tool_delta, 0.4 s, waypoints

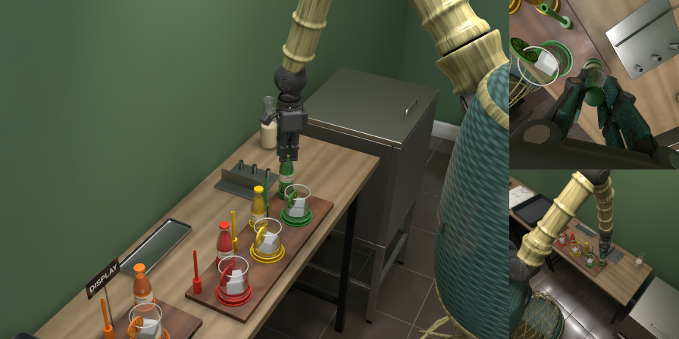R 91 937 1437, -1 100 0, -17 -1 99, 22. Base. Camera 1946, 0 57 82, 100 0 0

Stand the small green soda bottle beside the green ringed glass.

R497499507500500500492 B500500500
